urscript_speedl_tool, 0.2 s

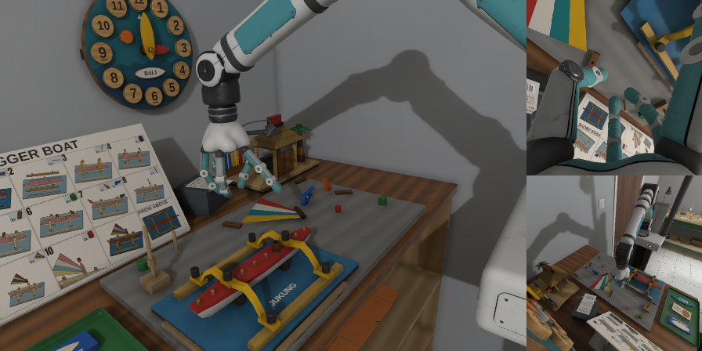R -91 288 724, 0 100 0, -75 0 -67, 33, tips 0 -28 146, 113 -37 129, 13 18 147, -13 18 147, -110 -36 131. Base. Camera 432, -2 35 94, 100 6 0

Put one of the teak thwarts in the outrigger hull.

speedl(in_tool([-0.131, -0.071, 0.078, 0.00, 0.00, -1.14]), a=5)
rq_move(208)
set_thumb([0.000, -0.004, 0.011])
set_index([0.012, -0.003, -0.007])
set_middle([0.016, 0.023, 0.009])
set_ring([-0.016, 0.016, 0.009])
set_little([0.000, 0.000, 0.000])
set_base([0.000, 0.000, 0.00])
